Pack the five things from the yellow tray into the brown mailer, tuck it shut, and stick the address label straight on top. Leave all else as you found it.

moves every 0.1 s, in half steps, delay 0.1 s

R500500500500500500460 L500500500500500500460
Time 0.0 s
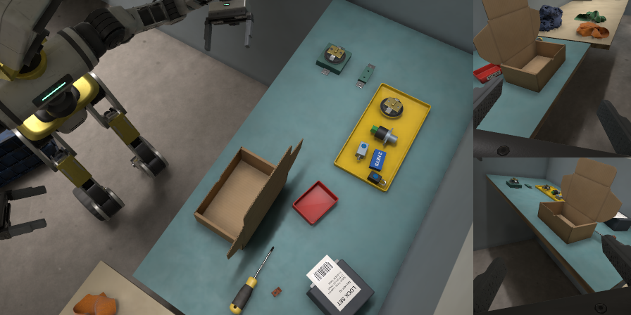C567 R379722315593521531537457418110e275753321 L486721428492529405405528516110e437751495

R500500500502500501460 L502504491502500504500
R500502500502500504460 L503508480506498512500
R500504500502500507460 L505514464512496520500
R498504499502500507460 L507518452516494525500
R500504497504500508485 L506520444519492528500
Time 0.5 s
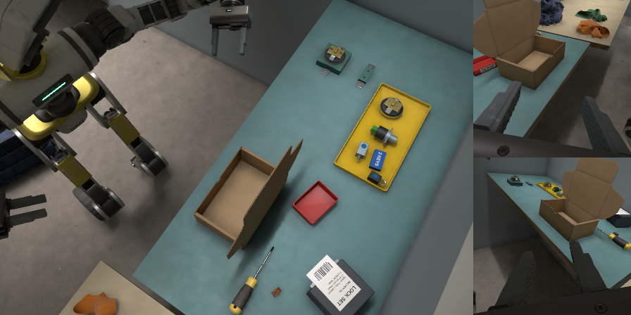C567 R379723315592524531539459417030e274752320 L487723422490534406403517516070e439748496

R498504499505500509500 L507520439521490529500
R498504499506500512500 L506518436522488527500
R500506500505500514500 L506518436523486523500
R500506500506500515500 L505516435524484521500
R498506499507500513500 L506514434524482518500
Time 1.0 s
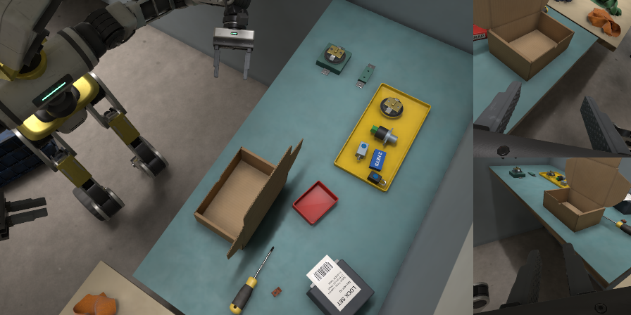C567 R379724315589532533543467416026e273747317 L489728405490550414401490506070e446735496

R498504499506500512500 L506512434525480514500
R500504500505500514500 L505510435524476511500
R500506500506502515500 L505508438522472507500
R500506500507502513500 L508504441522470502500
R500504500506500512500 L511502443518468499500
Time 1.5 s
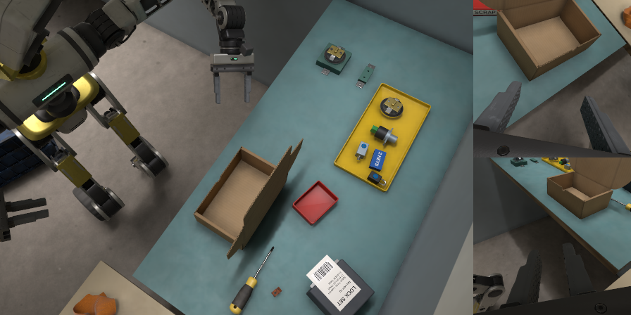C567 R379726315584541534546478414026e273740313 L490731388501567426404480481070e455711492

R500504500505500514500 L512500446515468497500
R500504500505502514500 L512498451511466493500e512428451
R500504500505502514500 L513494454509466489500e508434451
R500504500506500515500 L513492457504466488500
R500504500506500515500 L516490459501466486500
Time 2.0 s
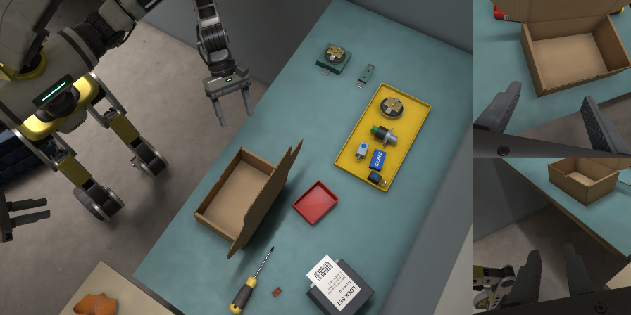C567 R379727315579550536547488412026e273733310 L494731374526575439413490451070e460689479

R500504500506502512500 L517488462497466485500
R502504501504502511500 L516486467493466482500
R502504501503500510500 L516484469491468483500
R500502500504500508500 L518484473488472483500
R500502500502500507500 L514486478489476484500
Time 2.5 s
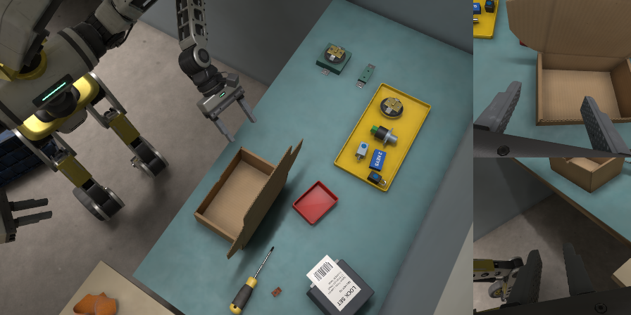C567 R379728315573557538547498412026e273725307 L498727365554566448431499428070e458674464

R500502503501500506500 L511488483491482488500
L506492489493490492500
hold
hold
hold
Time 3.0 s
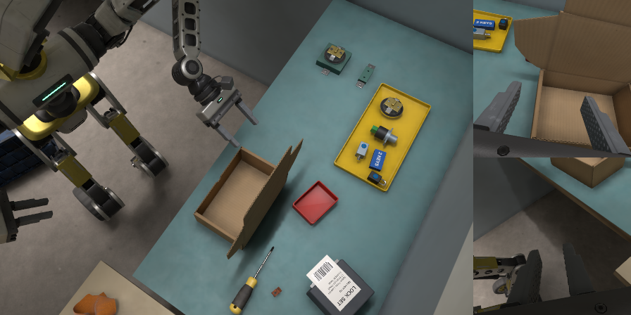C567 R379728315571559538547500412026e274722306 L500725362564559451439500421070e459671457

B501500505
B505500517
L502500501 B510500533
R503500500 L503500502500498500500 B515501548
R503500500 L503500502 B518501559
B520501567
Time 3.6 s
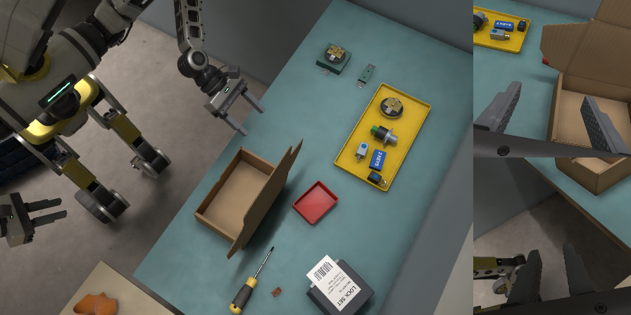C567 R390728315568559544555500416026e286722297 L506725373569559457447500415070e457671464

B520501569
B520501567
B518501560
B515501550
B510501536
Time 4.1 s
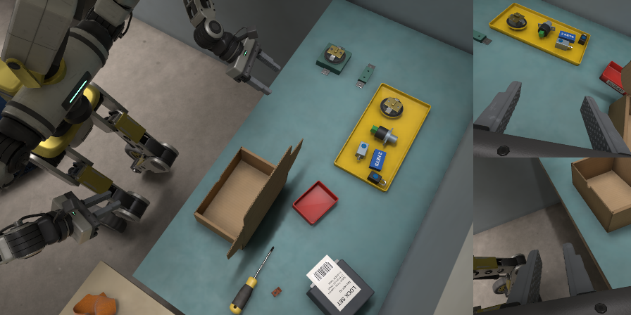C567 R421728321555559559574500432026e324722278 L520725405577559475470500405070e449671482

B505500519
L498500499 B505500504
R497500498 L498500496 B515500496
B530500492
B544500490
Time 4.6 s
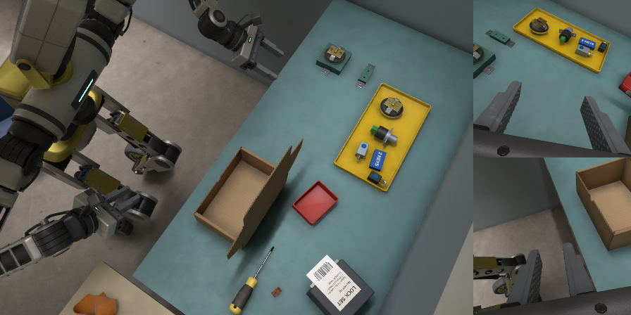C567 R430728323551559563578499437026e337722274 L523725413579558480476500403070e449671485

B554499488
B558499487
B556499487
B549500488
L499498502 B538500491
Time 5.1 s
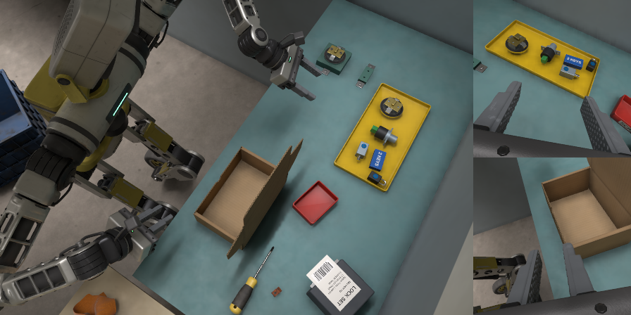C567 R453728310554559561575500434026e357723265 L550726396578559477472500404070e478671471

B523500494
hold
hold
hold
hold
